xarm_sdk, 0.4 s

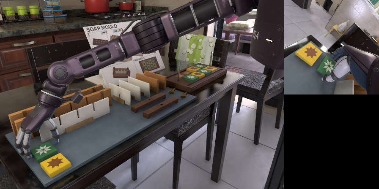R 636 8 795, -4 3 -100, 65 76 0, 62, tips 13 2 104, 18 77 105, 3 77 105, -10 77 103, -23 77 91. Base. Camera 349 471 1166, 4 -91 -42, -100 -4 -1
arm.set_servo_cartesian([636.1, 8.2, 795.2, -179.9, -2.6, 139.6])
arm.set_gripper_position(655)
arm.move_thumb(12.9, 1.9, 104.5)
arm.move_index(17.7, 76.6, 105.4)
arm.move_middle(2.9, 76.7, 105.0)
arm.move_ring(-10.3, 76.8, 102.5)
arm.move_little(-22.9, 77.2, 90.9)
base.move(0.0, 0.0, 0.0)

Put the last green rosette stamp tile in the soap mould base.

arm.set_servo_cartesian([636.5, 9.1, 783.7, -179.9, -2.5, 139.6])
arm.set_gripper_position(494)
arm.move_thumb(12.9, 10.2, 104.5)
arm.move_index(17.7, 67.9, 105.4)
arm.move_middle(3.6, 68.1, 105.0)
arm.move_ring(-10.3, 69.9, 102.5)
arm.move_little(-22.8, 70.6, 91.5)
base.move(0.1, 0.1, 0.0)
